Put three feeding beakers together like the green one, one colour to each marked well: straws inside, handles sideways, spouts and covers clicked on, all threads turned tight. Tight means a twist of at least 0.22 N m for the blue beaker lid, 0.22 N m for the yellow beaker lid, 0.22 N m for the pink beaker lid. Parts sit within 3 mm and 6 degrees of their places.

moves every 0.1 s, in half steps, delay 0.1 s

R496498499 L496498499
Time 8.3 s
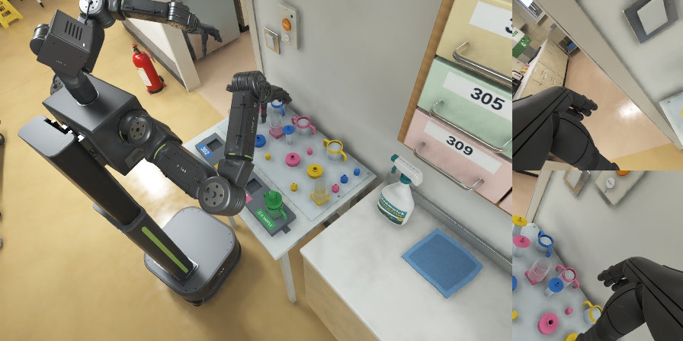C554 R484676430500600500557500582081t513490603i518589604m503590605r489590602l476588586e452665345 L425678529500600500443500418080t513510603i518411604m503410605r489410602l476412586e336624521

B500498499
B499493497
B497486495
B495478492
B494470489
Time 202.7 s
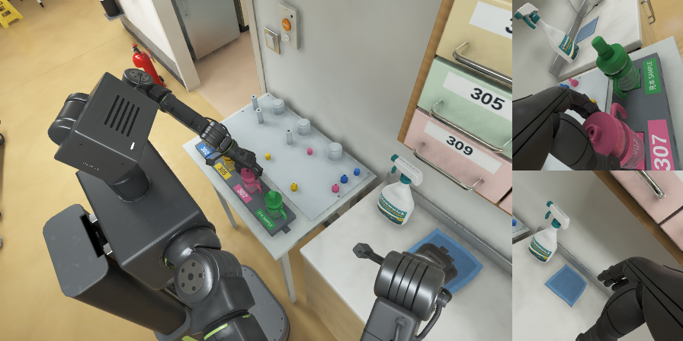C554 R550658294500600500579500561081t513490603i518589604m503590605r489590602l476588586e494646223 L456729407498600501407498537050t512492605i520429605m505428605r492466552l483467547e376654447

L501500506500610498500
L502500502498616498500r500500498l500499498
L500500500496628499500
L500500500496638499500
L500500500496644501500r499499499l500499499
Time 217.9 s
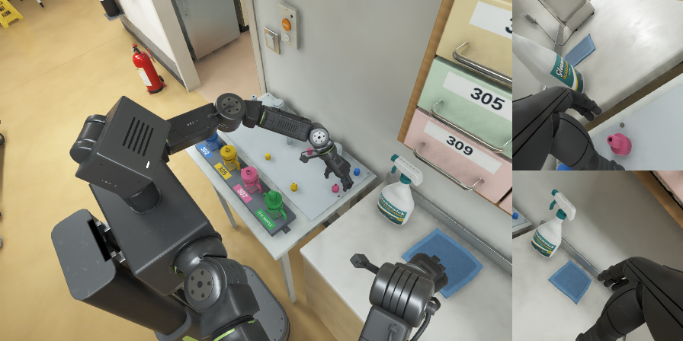C554 R550670294500600500579500561081t513490603i518589604m503590605r489590602l476588586e494659223 L533742400500600500427500568067t513501605i520421606m505421605r492466556l482467550e450667421

R496556501e498550500 Le496518511
R496556501e498550500 Le496516510
R496554499e500550500 Le497516508
R496552499e502550500 Le497518508
R496548499e504552503 Le497518508
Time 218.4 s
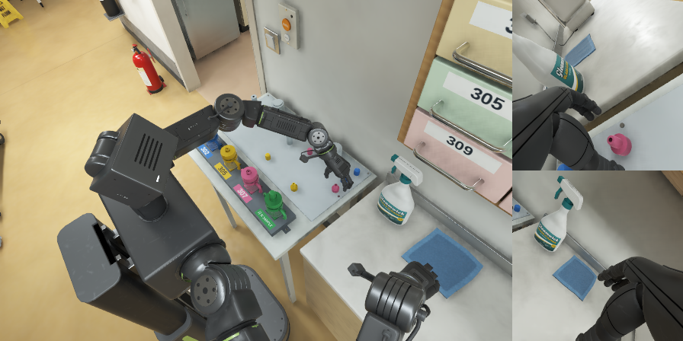C554 R550682294500600500579500561081t513490603i518589604m503590605r489590602l476588586e493669223 L533741400500600500427500568067t513501605i520421606m505421605r492466556l482467550e449670424

R498544502e506552503 L496500499e497520506
R498540502e506548503 Le497520504
R498536502e506542503 Le498520502
R496530499e502534500
R496524499e504528503
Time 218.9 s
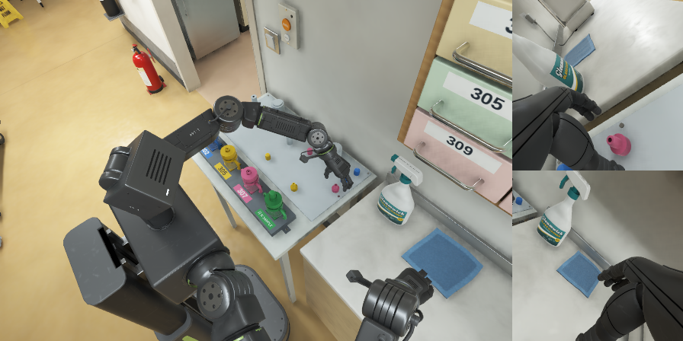C554 R550691294500600500579500561081t513490603i518589604m503590605r489590602l476588586e494679223 L533742400500600500427500568067t513501605i520421606m505421605r492466556l482467550e448673425

R496516499e500518500 L498500500
Re500510500
hold
hold
hold
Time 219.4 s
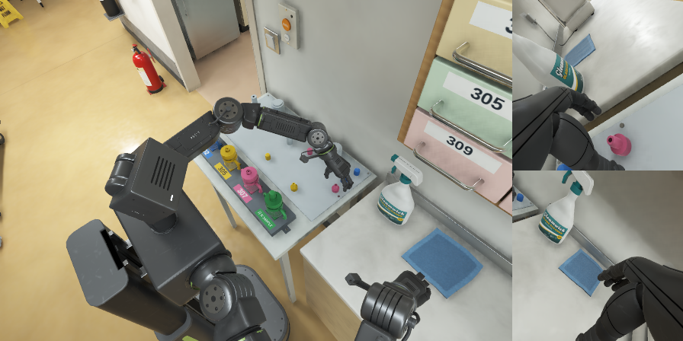C554 R549695294500600500579500561081t513490603i518589604m503590605r489590602l476588586e494683223 L533742400500600500427500568067t513501605i520421606m505421605r492466556l482467550e447674425

L496506501t499496500i500503500m500504500
L496514501t499495500i500504500m500505500e500518500
L496520501i500504500m500505500e502526500
L496522499t500496500i500504500m500505500e504528501
R498498502 L496522499t500496500i500504500m500505500e502526498
